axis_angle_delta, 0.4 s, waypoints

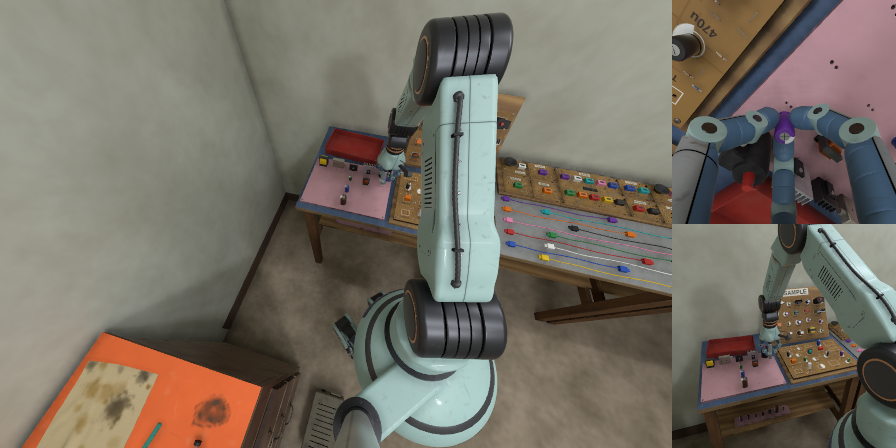R 417 -295 47, 0 0 -100, 54 84 0, 11, tips 0 -13 146, 12 7 146, -12 7 145. Base. Head -32 61. Camera 29 175 728, 41 -26 -87, -53 -85 0

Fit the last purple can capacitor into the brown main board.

position: -6.5 -6.4 3.0; rotation: 0.39 -0.84 0.39 0.4; gripper: 0.0; thumb: 0.0 0.6 -0.2; index: -0.8 -0.4 -0.4; middle: 0.7 -0.4 -0.4
base: -0.1 0.0 0.0
head: 0.0 -0.1
